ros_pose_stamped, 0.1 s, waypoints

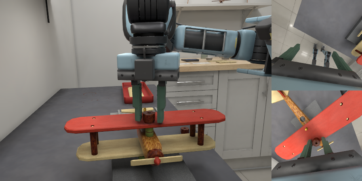R 544 -116 144, 0 0 -100, -80 60 0, 33. L 444 169 202, 0 0 -100, 0 -100 0, 110. Base. Camera 713 254 288, -35 -91 -22, -93 36 -3
right_pose: {position: {x: 0.5438, y: -0.1158, z: 0.1440}, orientation: {x: -0.448, y: 0.894, z: -0.001, w: 0.001}}
right_gripper: {position: 0.0333}
left_pose: {position: {x: 0.4445, y: 0.1692, z: 0.2024}, orientation: {x: 1.000, y: 0.001, z: 0.000, w: 0.001}}
left_gripper: {position: 0.1100}
base: {forward: 0.0000, left: 0.0000, turn_left: 0.000}

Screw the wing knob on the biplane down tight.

right_pose: {position: {x: 0.5437, y: -0.1163, z: 0.1441}, orientation: {x: -0.444, y: 0.896, z: -0.001, w: 0.001}}
right_gripper: {position: 0.0003}
base: {forward: 0.0003, left: 0.0000, turn_left: 0.000}
